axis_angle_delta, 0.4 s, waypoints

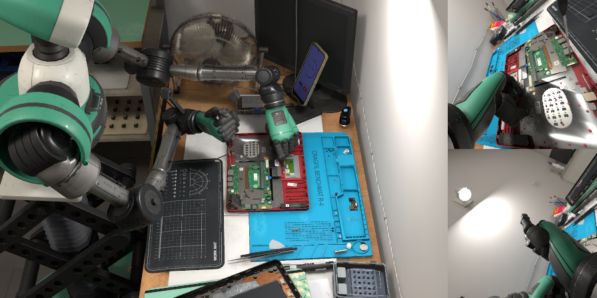R 465 72 216, 92 14 35, 11 -99 12, 0, tips 54 100 77, 23 46 56, 5 44 53, -12 42 47, -29 40 44. L 547 111 9, 1 -1 -100, -26 96 -2, 1, tips 18 -35 107, 18 -59 108, 6 -43 74, -10 -40 66, -22 -39 60. Base. Camera 439 -1183 1246, -2 73 -68, 100 -3 -6

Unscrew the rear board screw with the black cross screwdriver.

right position: 0.1 0.0 -0.2; rotation: 0.23 -0.96 -0.14 0.1; thumb: 0.1 0.0 0.0; index: 0.0 0.2 -0.2; middle: 0.0 0.3 -0.1; ring: 0.0 0.2 -0.1; little: 0.0 0.1 -0.2
left position: -0.1 0.1 -0.6; rotation: 0.82 0.57 -0.03 0.8; thumb: 0.0 0.0 -0.1; index: -0.1 0.0 0.1; middle: 0.0 0.0 0.0; ring: 0.0 0.0 0.0; little: 0.0 0.0 0.0
base: 0.0 0.0 0.0
